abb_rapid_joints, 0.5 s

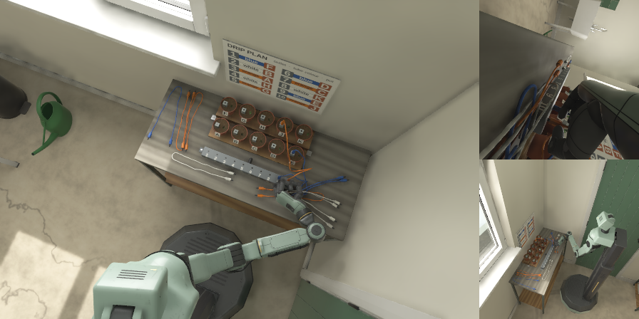R joints 52 18 79 76 -105 -163, 566 -231 58, 92 21 -34, -22 97 2, 7, tips 22 37 128, 24 74 130, 8 52 89, -13 48 79. Torso joints 566. Base. Camera 231 -148 1519, 22 10 -97, 38 -92 0
MoveAbsJ [52.1,18.0,79.4,76.2,-105.3,-163.2], vmax, fine, tool0;
g_MoveTo 7.2;
Set_thumb [22.2,36.8,127.9];
Set_index [23.8,74.3,130.0];
Set_middle [7.7,51.9,88.9];
Set_ring [-13.5,48.4,78.9];
Set_torso [565.9];
Set_base [0.0,0.0,0.0];

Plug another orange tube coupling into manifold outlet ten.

MoveAbsJ [51.3,18.1,78.9,76.0,-103.9,-163.4], vmax, fine, tool0;
g_MoveTo 5.2;
Set_thumb [22.3,39.6,128.7];
Set_index [23.9,71.7,130.6];
Set_middle [7.7,52.9,89.5];
Set_ring [-13.5,48.1,80.3];
